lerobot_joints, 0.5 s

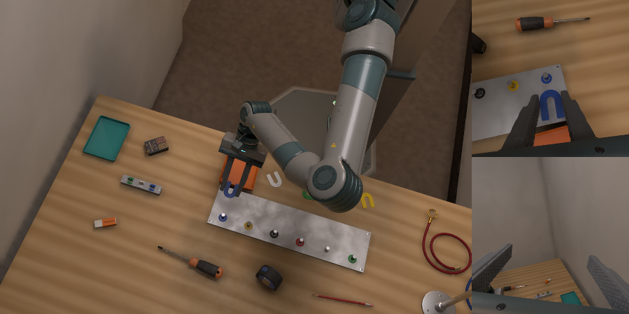R joints 44 11 -7 131 -108 80 17, 552 -5 546, 37 93 -7, 88 -37 -31, 128. L joints 37 82 -77 134 33 -90 -42, 353 540 83, 14 49 -86, 96 -27 0, 37. Torso joints 767. Camera 392 1166 1517, -3 -45 -89, -99 -11 8
{"right_j1.pos": 44.1, "right_j2.pos": 11.4, "right_j3.pos": -7.5, "right_j4.pos": 130.9, "right_j5.pos": -108.3, "right_j6.pos": 79.6, "right_j7.pos": 17.2, "right_grip.pos": 100, "left_j1.pos": 36.8, "left_j2.pos": 81.5, "left_j3.pos": -77.0, "left_j4.pos": 133.9, "left_j5.pos": 33.3, "left_j6.pos": -89.7, "left_j7.pos": -42.4, "left_grip.pos": 29, "t1.pos": 767.1}

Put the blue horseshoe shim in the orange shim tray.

{"right_j1.pos": 44.1, "right_j2.pos": 11.4, "right_j3.pos": -7.5, "right_j4.pos": 131.0, "right_j5.pos": -108.4, "right_j6.pos": 79.6, "right_j7.pos": 17.3, "right_grip.pos": 100, "left_j1.pos": 34.0, "left_j2.pos": 70.7, "left_j3.pos": -79.5, "left_j4.pos": 140.9, "left_j5.pos": 26.6, "left_j6.pos": -100.7, "left_j7.pos": -39.1, "left_grip.pos": 0, "t1.pos": 767.2}
